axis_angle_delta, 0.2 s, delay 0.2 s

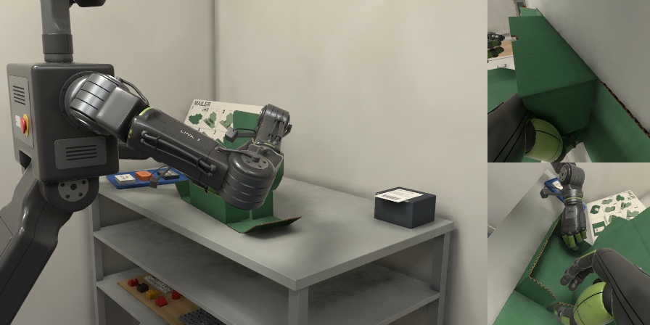R 448 -117 114, 8 13 -99, 12 98 14, 26, tips 15 26 124, 24 67 125, 6 67 125, -10 40 66, -21 39 60. L 513 122 26, 81 1 -59, 4 100 8, 0, tips 13 -39 123, 20 -51 124, 5 -50 123, -10 -42 56, -22 -42 51. Base. Camera -295 -1203 442, 55 81 -20, 83 -56 0

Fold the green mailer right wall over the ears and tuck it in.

right position: 0.3 -8.7 -1.1; rotation: 0.92 0.21 0.32 9.9; gripper: 2.6; thumb: 0.0 0.0 0.0; middle: 0.0 0.0 0.0; ring: 0.0 0.0 -0.1; little: 0.0 0.0 0.0
left position: 0.1 0.2 -1.2; rotation: 0.65 -0.73 0.21 0.5; thumb: 0.6 -3.0 -1.5; index: -0.1 1.2 -0.6; middle: 0.0 1.4 -0.7; ring: 0.0 0.0 0.0; little: 0.0 0.0 0.0
base: 0.0 0.0 0.0
